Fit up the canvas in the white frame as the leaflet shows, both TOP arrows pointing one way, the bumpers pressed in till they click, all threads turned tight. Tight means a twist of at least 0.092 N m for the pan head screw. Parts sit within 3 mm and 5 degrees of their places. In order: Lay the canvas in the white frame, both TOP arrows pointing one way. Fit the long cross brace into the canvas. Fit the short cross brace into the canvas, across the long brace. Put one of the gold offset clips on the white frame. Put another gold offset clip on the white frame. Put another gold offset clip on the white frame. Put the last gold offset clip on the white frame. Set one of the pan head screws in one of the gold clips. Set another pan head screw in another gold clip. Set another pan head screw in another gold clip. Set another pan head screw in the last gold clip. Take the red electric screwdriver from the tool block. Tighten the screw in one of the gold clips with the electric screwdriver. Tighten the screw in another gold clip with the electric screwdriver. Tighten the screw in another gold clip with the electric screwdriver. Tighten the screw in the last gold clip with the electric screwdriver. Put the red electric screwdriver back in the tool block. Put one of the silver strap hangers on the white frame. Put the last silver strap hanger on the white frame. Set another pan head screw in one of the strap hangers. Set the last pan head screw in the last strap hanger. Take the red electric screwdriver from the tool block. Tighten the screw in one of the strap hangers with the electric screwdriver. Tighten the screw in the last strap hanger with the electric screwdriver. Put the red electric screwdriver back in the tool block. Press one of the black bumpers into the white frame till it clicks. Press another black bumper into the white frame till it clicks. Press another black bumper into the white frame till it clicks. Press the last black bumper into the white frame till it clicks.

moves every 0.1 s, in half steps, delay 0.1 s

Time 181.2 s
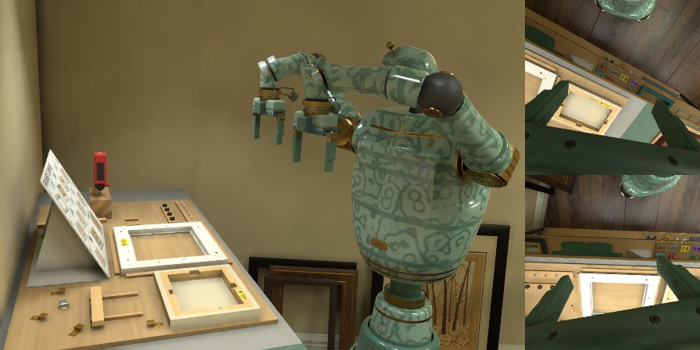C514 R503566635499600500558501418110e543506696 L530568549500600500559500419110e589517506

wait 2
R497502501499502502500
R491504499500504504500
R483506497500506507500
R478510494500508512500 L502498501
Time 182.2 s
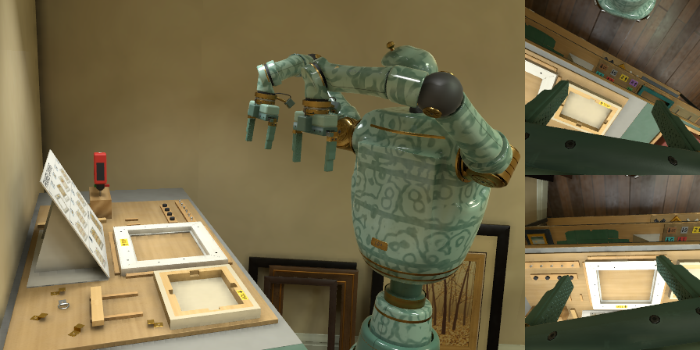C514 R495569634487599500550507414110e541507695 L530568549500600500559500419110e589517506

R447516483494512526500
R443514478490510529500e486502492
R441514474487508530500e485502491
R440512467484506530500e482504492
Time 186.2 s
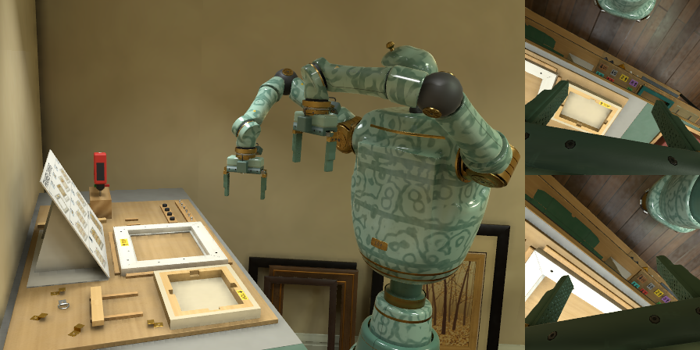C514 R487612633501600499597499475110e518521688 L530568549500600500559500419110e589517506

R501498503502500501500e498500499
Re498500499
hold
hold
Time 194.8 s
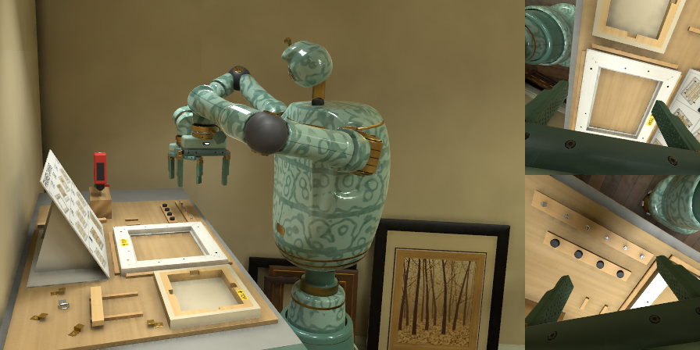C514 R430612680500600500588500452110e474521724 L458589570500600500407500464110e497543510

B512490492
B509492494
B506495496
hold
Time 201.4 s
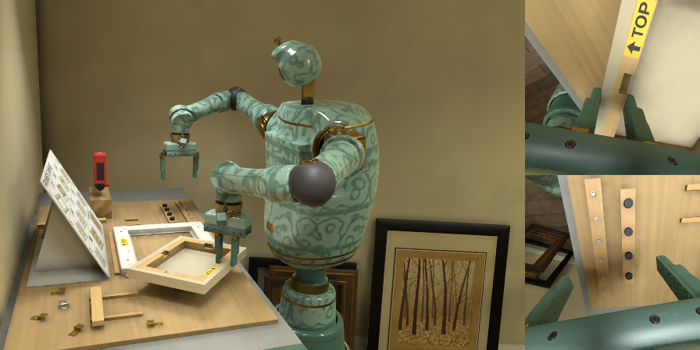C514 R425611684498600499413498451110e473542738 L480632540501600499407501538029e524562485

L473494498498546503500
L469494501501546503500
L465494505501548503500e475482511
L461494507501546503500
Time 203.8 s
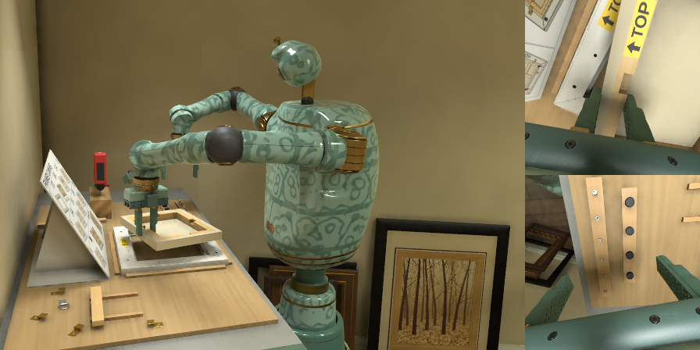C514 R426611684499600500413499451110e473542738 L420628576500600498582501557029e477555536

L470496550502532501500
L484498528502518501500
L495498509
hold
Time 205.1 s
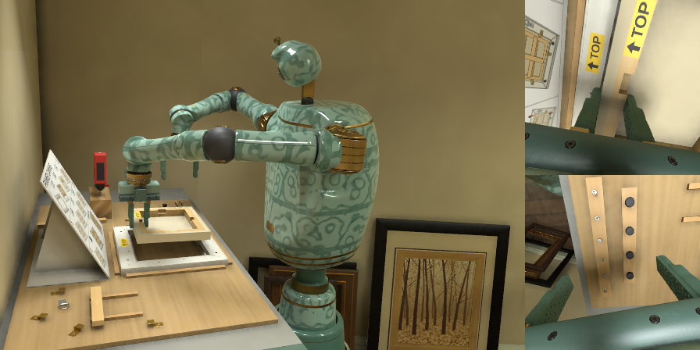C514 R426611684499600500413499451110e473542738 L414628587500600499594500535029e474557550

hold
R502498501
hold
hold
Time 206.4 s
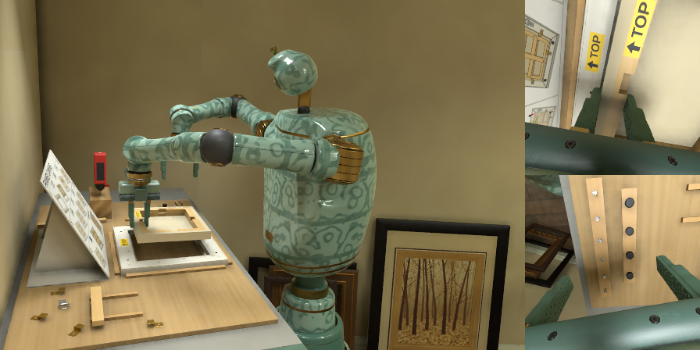C514 R426611684498600500413498451110e474549739 L414627587500600499594500535029e473558547

Re500532500 Le495512488
R500498500e500532500 Le493512489
Re499534497 Le494516487
Re499534497 Le494516487
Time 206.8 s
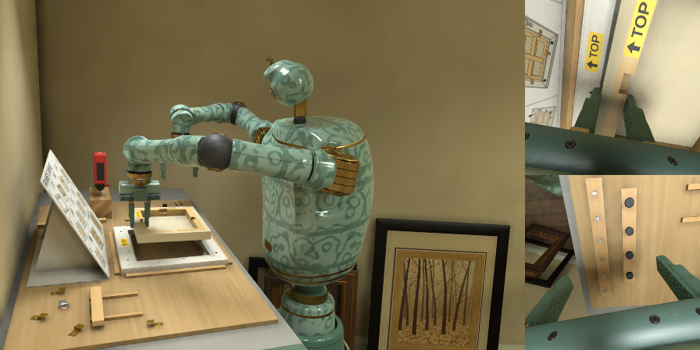C514 R426611684498600500413498451110e474558739 L414627586500600499594500534029e471562544

Re499530497 Le493516489
Re499528497 Le493516489
Re499526495 Le494516490
R500500500e499526495 L504498500e493516489
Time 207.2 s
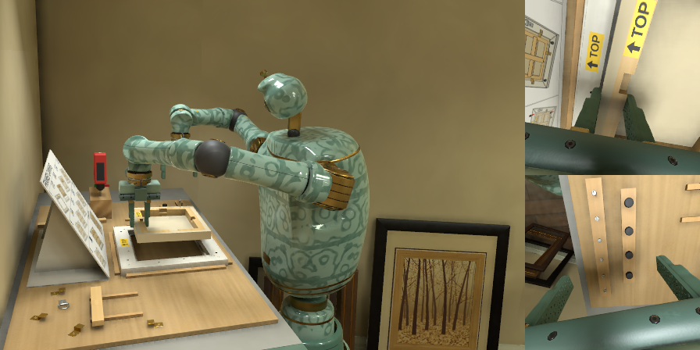C514 R426611684498600500413498451110e474563739 L414627587500600499594500534029e470564542

Re499524495 Le493518491
Re499522495 Le492516493
Re501520494 L502498501e494516494
Re500518493 Le494516494
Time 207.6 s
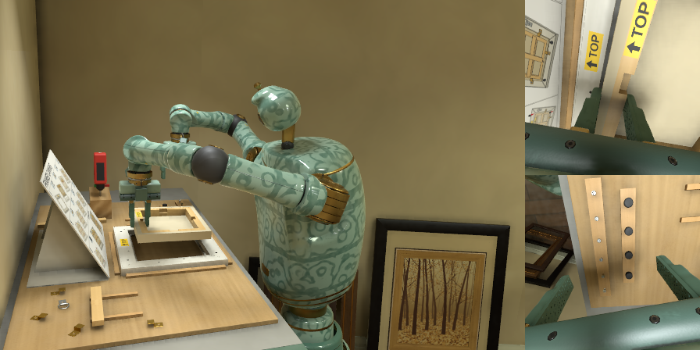C514 R426611684498600500413498451110e474568738 L414627587500600499594500534029e469568540

Re500516493 Le494514494
R500500500e500512496 Le496510495
Re500510496 L503500499e497510498
L502500501e496508500
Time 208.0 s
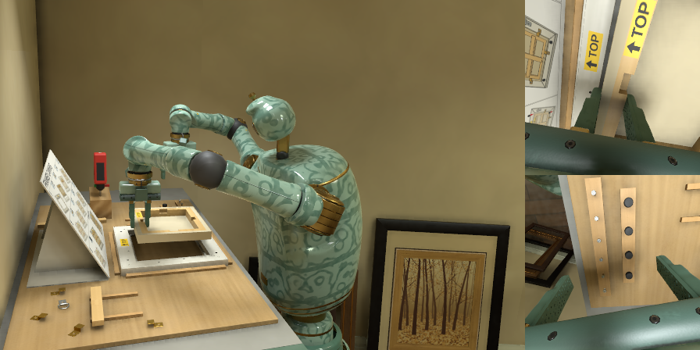C514 R426611684498600500413498451110e474572737 L414627587500600499594500534029e468571539

Le497510498
hold
hold
hold
hold
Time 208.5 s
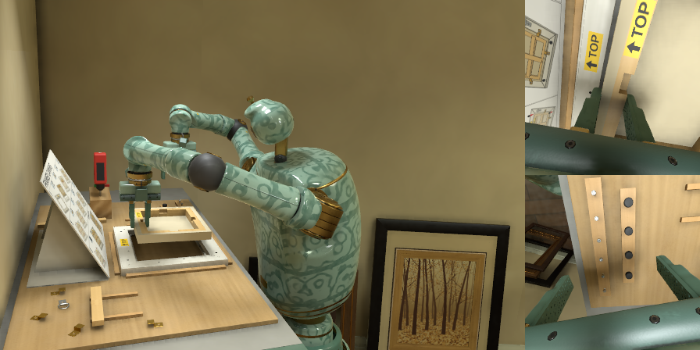C514 R426611684498600500413499451110e474573736 L414627587500600499594500535029e467572538

R503522499 L500520496
R503542499 L499538490501498498500
R503540499501498498500 L499538490
R501526498501504498500 L500526493
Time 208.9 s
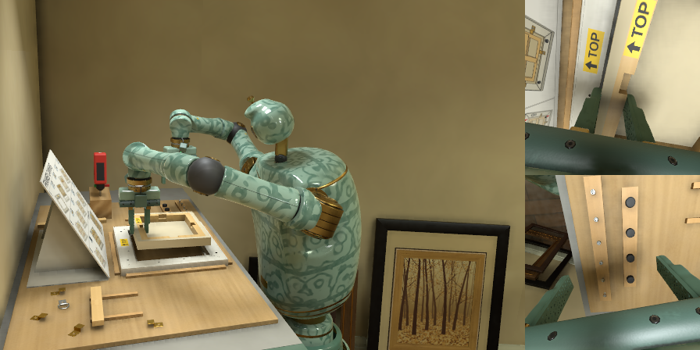C514 R426616684499600500413499451110e474576737 L414633585500600499594500535029e467574537

R499504495504534500500 L502510497
R492488490508564502500
R489480487510580503500
R490478485509582501500
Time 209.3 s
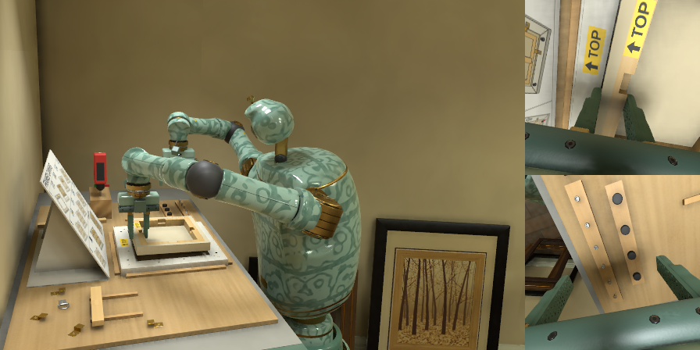C514 R424616682499600505401500487110e470573735 L413635585500600499594500535029e466576536

R492478486510582499500e477460472
R490478485510582499500
R491480483510582499500
R493480484509582496500
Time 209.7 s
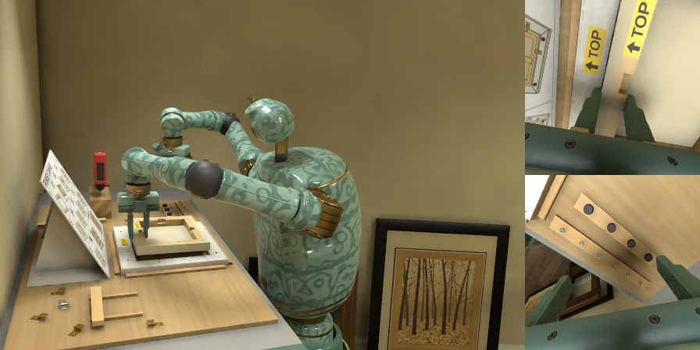C514 R422612679504599511408500538110e467566730 L413635585500600499594500535029e466576536

R493480484508580495500 L503498499
R494480483506582494500
R493482480506582494500e478490478
R493484480505580491500e478498482
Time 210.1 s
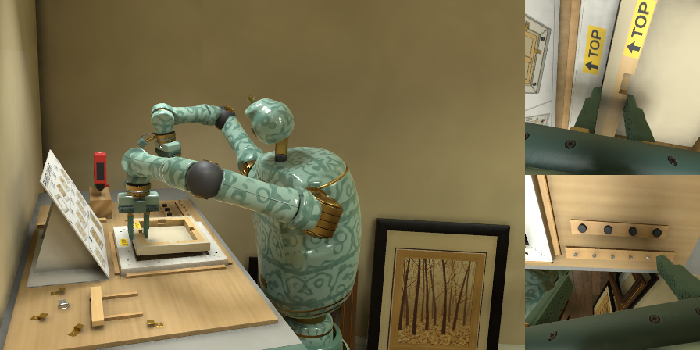C514 R421608675515598510446500584110e462559724 L413635585500600499594500535029e466576536

R492484479503580490500
R491484476502580492500
R490486473501580491500
R487486471499582490500
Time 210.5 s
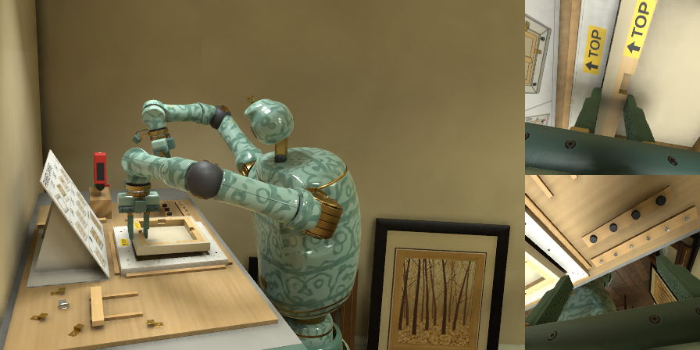C514 R419605670524597500501500600110e458559720 L413635585500600499594500535029e466576536

R485488470497582489500
R485490470496580491500e489522510
R485490470495580492500e494526515
R484492472494580494500e500526519
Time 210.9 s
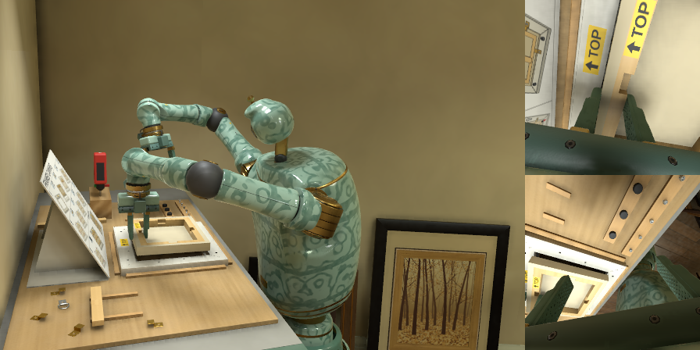C514 R415602663525595480563500578110e455563721 L413635585500600499594500535029e466576536

R484492472493574496500
R485492477493562496500
R490494482495546497500
R493496489497532498500
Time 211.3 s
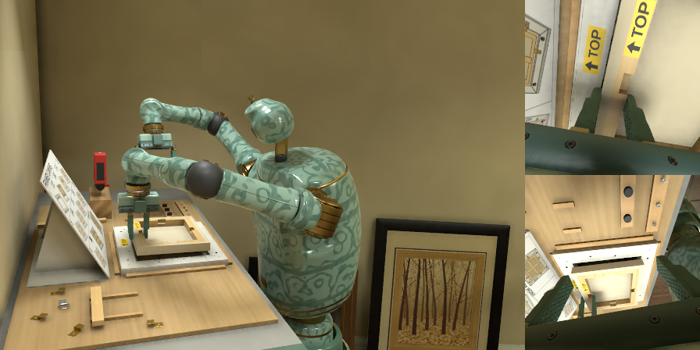C514 R411601658515593466591500542110e456566724 L413635585500600499594500535029e466576536

R497496494497518501500
hold
hold
hold
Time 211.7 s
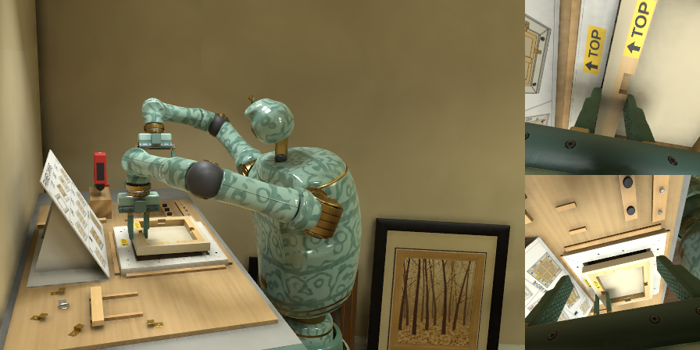C514 R411601657512592463594501534110e457567725 L413635585500600499594500535029e466576536

R502500501 L500496500500500500500
L501494498497500501500
L501494498496500502500
L501494498496500502500
L501498498497500501500
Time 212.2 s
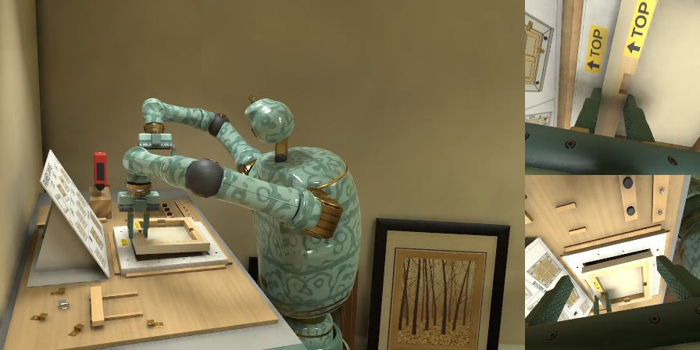C514 R411601658512592463594501534110e457567725 L413635584498600496594503535029e466575536

L501502498
L502506501500500500500
L502506501
L503504502
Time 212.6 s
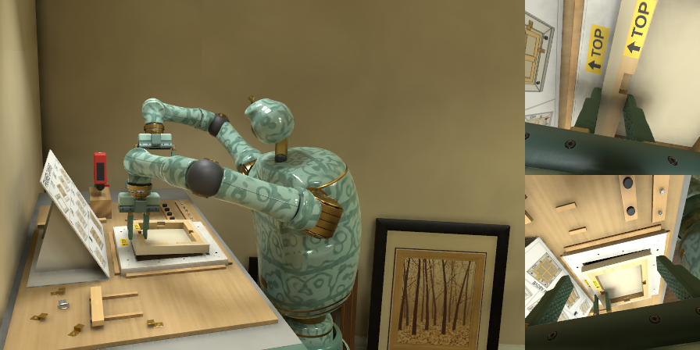C514 R411601658512592463594501534110e457567725 L413636584498600495594504535029e466575537

L504502505
L505502508
L504504505
L503506502
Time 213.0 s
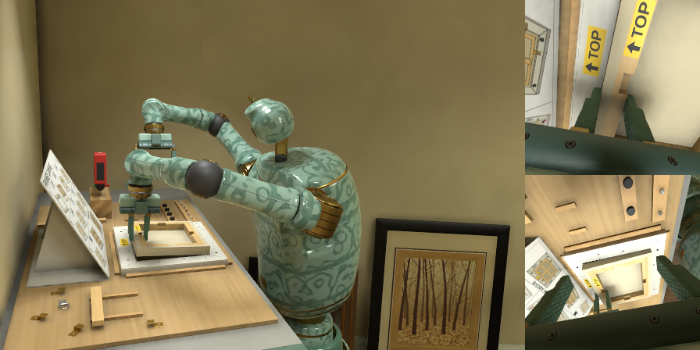C514 R411601658512592463594501534110e457567725 L413637585498600495594504535029e466576537

L502508501
L502508501501500498500
L502508501501500498500
L503508499504500498500
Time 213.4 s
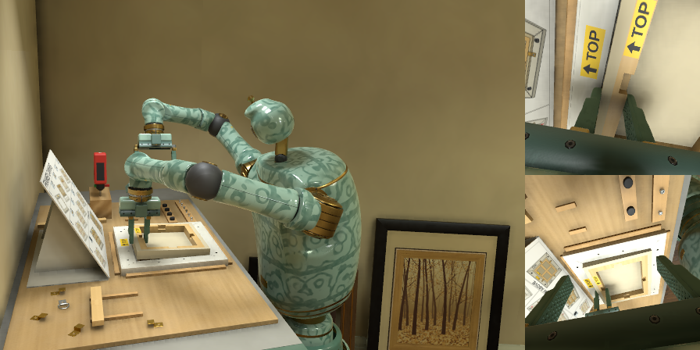C514 R411601657512592463594501534110e457567725 L413639585498600495594503535029e466577537

L503510499505500496500
L501510498505500496500
L501508498505500496500
L501506498504500498500
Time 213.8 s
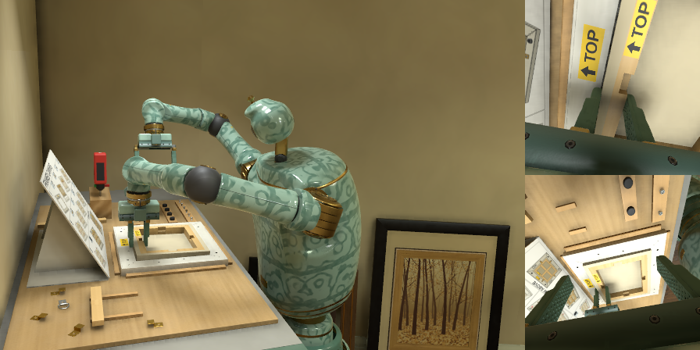C514 R411601658512592463594501534110e457567725 L413642585500600498594500535029e465579536

hold
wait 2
L500498500
hold
hold
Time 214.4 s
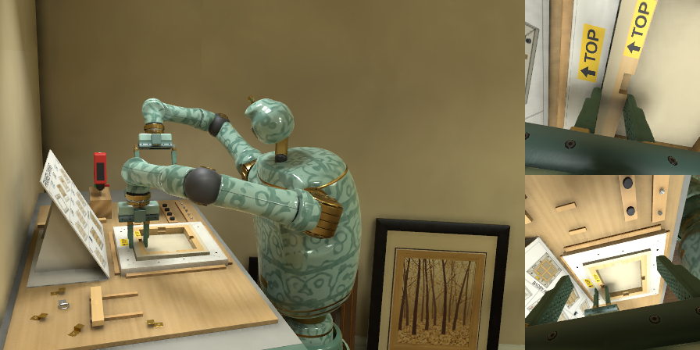C514 R411601658512592463594501534110e457567725 L413642585500600499594500535029e465580535

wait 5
L502498501500500500517
hold
hold
hold
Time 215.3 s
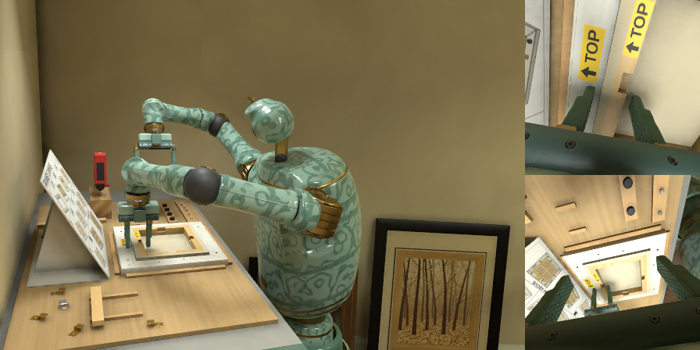C514 R411601658512592463594501534110e457567725 L413642585500600499594500535046e465580536

hold
L503494499
L501486498
L499474490
L493464480500502500500
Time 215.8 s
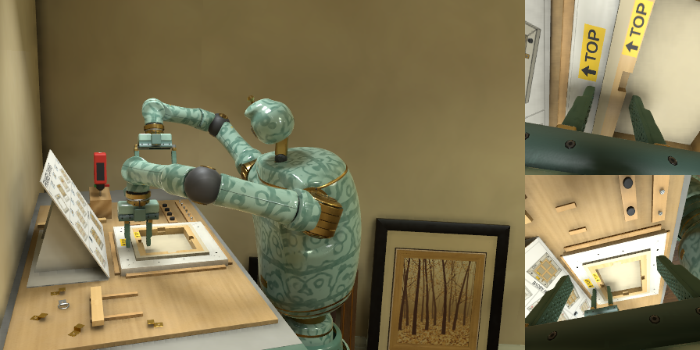C514 R411601658512592463594501534110e457567725 L413641585500600499594500535046e465579535

L486458461497518505500
L478458443492542509500
L471452420487562513500
L462444403487572518489
